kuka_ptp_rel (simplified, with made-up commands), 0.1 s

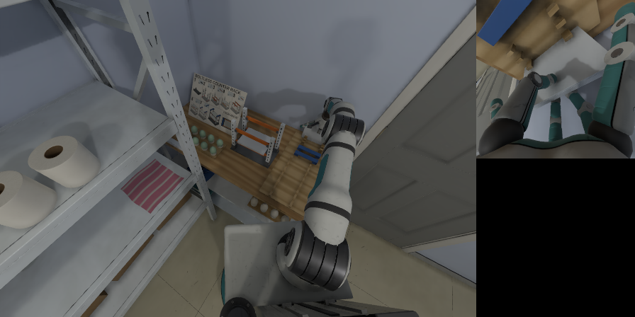R joints 27 75 45 -5 42 13, 765 -374 129, 24 -18 -95, 76 -57 31, 5, tips 0 -10 147, 108 -35 133, 7 8 146, -6 9 147, -109 -36 133. Torso joints 857. Base. Camera 16 180 952, 57 -3 -82, -6 -100 0

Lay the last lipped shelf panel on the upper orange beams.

PTP_REL {A1 -0.02, A2 -0.72, A3 0.60, A4 0.00, A5 0.11, A6 0.01}
GRIP(0.0)
SET_index({index_x -2.3, index_y 0.8, index_z 2.0})
SET_ring({ring_x -0.9, ring_y 0.3, ring_z 0.5})
SET_little({little_x 1.9, little_y 0.4, little_z 1.6})
